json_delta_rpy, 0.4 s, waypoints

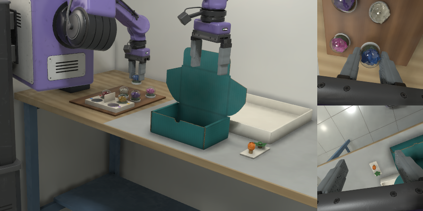R 379 -342 303, 0 0 -100, 0 100 0, 94. L 638 335 82, 1 0 -100, -26 97 0, 39. Base. Camera -554 -1283 614, 60 74 -31, 78 -62 5

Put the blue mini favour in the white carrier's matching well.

{"right": {"position": {"x": -0.4, "y": -0.1, "z": 0.2}, "rotation": {"roll": 0.0, "pitch": -0.1, "yaw": 0.0}}, "left": {"position": {"x": -165.1, "y": -31.9, "z": 19.6}, "rotation": {"roll": 0.0, "pitch": 0.3, "yaw": 0.0}, "grip": 0.36}}
